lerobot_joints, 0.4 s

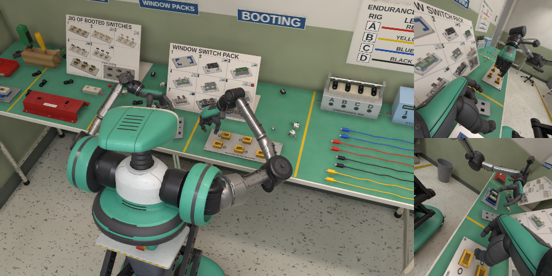R joints 79 40 -52 101 99 -88 -33, 483 -77 100, -10 -3 -99, -1 100 -3, 17, tips 15 24 125, 15 69 126, 7 44 74, -10 40 66, -21 39 60. L joints 54 38 -19 86 108 -93 2, 504 150 111, -61 -55 -57, -68 74 0, 48, tips 15 -4 124, 15 -90 125, 6 -43 74, -10 -40 66, -22 -39 60. Torso joints 154. Base. Camera -560 -521 1338, 61 27 -75, 34 -94 -6
{"right_j1.pos": 78.7, "right_j2.pos": 40.2, "right_j3.pos": -52.0, "right_j4.pos": 100.8, "right_j5.pos": 98.9, "right_j6.pos": -87.7, "right_j7.pos": -32.9, "right_grip.pos": 18, "right_thumb_x.pos": 14.7, "right_thumb_y.pos": 24.3, "right_thumb_z.pos": 124.5, "right_index_x.pos": 15.0, "right_index_y.pos": 69.2, "right_index_z.pos": 125.9, "right_middle_x.pos": 6.6, "right_middle_y.pos": 43.6, "right_middle_z.pos": 74.4, "right_ring_x.pos": -9.9, "right_ring_y.pos": 40.1, "right_ring_z.pos": 66.4, "right_little_x.pos": -21.5, "right_little_y.pos": 38.8, "right_little_z.pos": 59.9, "left_j1.pos": 54.0, "left_j2.pos": 38.1, "left_j3.pos": -19.4, "left_j4.pos": 85.9, "left_j5.pos": 107.8, "left_j6.pos": -93.5, "left_j7.pos": 2.4, "left_grip.pos": 50, "left_thumb_x.pos": 15.3, "left_thumb_y.pos": -3.7, "left_thumb_z.pos": 124.4, "left_index_x.pos": 15.3, "left_index_y.pos": -90.3, "left_index_z.pos": 125.4, "left_middle_x.pos": 6.2, "left_middle_y.pos": -43.5, "left_middle_z.pos": 74.2, "left_ring_x.pos": -9.7, "left_ring_y.pos": -40.1, "left_ring_z.pos": 65.8, "left_little_x.pos": -21.7, "left_little_y.pos": -38.9, "left_little_z.pos": 59.7, "t1.pos": 153.7, "forward.pos": 0.0, "left.pos": 0.0, "turn_left.pos": 0.0}

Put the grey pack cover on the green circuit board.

{"right_j1.pos": 78.7, "right_j2.pos": 40.2, "right_j3.pos": -52.0, "right_j4.pos": 100.8, "right_j5.pos": 98.9, "right_j6.pos": -87.7, "right_j7.pos": -32.8, "right_grip.pos": 18, "right_thumb_x.pos": 14.6, "right_thumb_y.pos": 24.3, "right_thumb_z.pos": 124.8, "right_index_x.pos": 14.9, "right_index_y.pos": 69.6, "right_index_z.pos": 125.9, "right_middle_x.pos": 6.5, "right_middle_y.pos": 43.6, "right_middle_z.pos": 74.5, "right_ring_x.pos": -9.9, "right_ring_y.pos": 40.1, "right_ring_z.pos": 66.4, "right_little_x.pos": -21.3, "right_little_y.pos": 38.8, "right_little_z.pos": 60.0, "left_j1.pos": 59.2, "left_j2.pos": 34.9, "left_j3.pos": -23.8, "left_j4.pos": 82.2, "left_j5.pos": 103.6, "left_j6.pos": -96.2, "left_j7.pos": -4.2, "left_grip.pos": 50, "left_thumb_x.pos": 15.3, "left_thumb_y.pos": -3.5, "left_thumb_z.pos": 124.4, "left_index_x.pos": 15.3, "left_index_y.pos": -90.5, "left_index_z.pos": 125.4, "left_middle_x.pos": 6.2, "left_middle_y.pos": -43.4, "left_middle_z.pos": 74.4, "left_ring_x.pos": -9.7, "left_ring_y.pos": -40.2, "left_ring_z.pos": 65.9, "left_little_x.pos": -21.4, "left_little_y.pos": -39.4, "left_little_z.pos": 59.4, "t1.pos": 153.7, "forward.pos": 0.1, "left.pos": 0.1, "turn_left.pos": 0.0}
